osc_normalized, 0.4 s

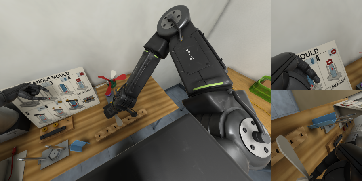R 363 -16 159, 44 -13 -89, -10 98 -19, 0, tips 12 34 105, 13 47 106, 6 37 55, -9 35 49, -18 35 44. L 536 244 293, -6 -57 -82, -98 21 -7, 16, tips 13 -19 105, 13 -60 106, 5 -36 62, -9 -33 56, -18 -33 50. Base. Head -27 54. Camera 119 -32 655, 52 -28 -81, -46 -89 0

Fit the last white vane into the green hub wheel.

[0.264, -0.226, 0.268, 0.014, -0.039, 0.187, 1.00, 0.000, 0.000, 0.000, 0.000, 0.000, 0.000, 0.000, 0.000, 0.000, 0.000, 0.000, 0.000, 0.000, 0.000, 0.000, -0.001, -0.003, 0.001, 0.000, 0.000, 0.000, 0.60, 0.000, 0.000, 0.000, 0.000, 0.000, 0.000, 0.000, 0.000, 0.000, 0.000, 0.000, 0.000, 0.000, 0.000, 0.000, 0.000, 0.000, 0.000, 0.000, 0.000]
